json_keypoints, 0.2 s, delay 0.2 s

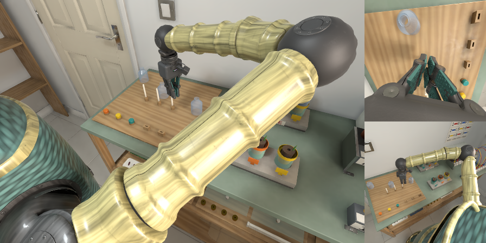R 650 36 114, 1 -1 -100, -97 24 -1, 6. Camera 120 -429 627, 56 45 -70, 59 -81 -5
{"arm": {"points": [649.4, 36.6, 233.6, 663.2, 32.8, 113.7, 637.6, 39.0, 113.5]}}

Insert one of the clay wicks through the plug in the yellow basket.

{"arm": {"points": [649.9, 35.9, 261.6, 662.6, 32.3, 141.8, 639.3, 38.0, 141.5]}}
